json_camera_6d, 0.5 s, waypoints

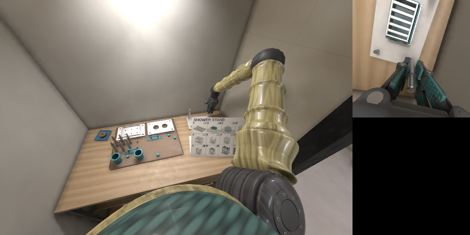R 327 -61 1137, -1 72 70, -11 -69 71, 15. Base. Head -36 43. Camera 829, 0 -73 -68
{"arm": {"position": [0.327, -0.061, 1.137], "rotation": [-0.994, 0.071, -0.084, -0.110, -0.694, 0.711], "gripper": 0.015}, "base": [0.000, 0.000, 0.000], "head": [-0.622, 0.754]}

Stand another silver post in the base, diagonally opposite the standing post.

{"arm": {"position": [0.331, -0.060, 1.141], "rotation": [-0.994, 0.066, -0.088, -0.109, -0.691, 0.714], "gripper": 0.000}, "base": [0.000, 0.000, 0.000], "head": [-0.620, 0.753]}
